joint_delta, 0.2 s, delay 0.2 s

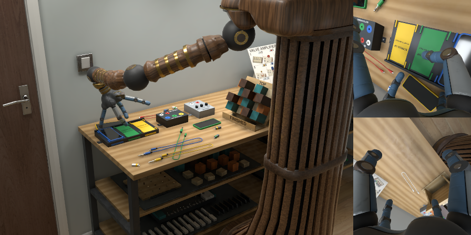R joints 100 83 -88 134 86 -96 -57, 411 -496 283, 0 0 -100, 0 100 0, 195, tips 0 -110 179, 109 0 179, 0 109 179, -109 0 179. L joints 58 66 -88 60 94 -93 -28, 674 462 66, -24 -42 -88, -87 49 0, 76, tips 0 48 179, 146 0 157, 0 -48 179, -145 0 158. Torso joints 405. Base. Camera -1158 1356 938, 77 -51 -39, -55 -83 -1

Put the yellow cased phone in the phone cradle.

R499500500499500500500500i500500500m500500500r500500500 L477501507465501500487499t500500500i499500501m500500500r499500499 B500500500
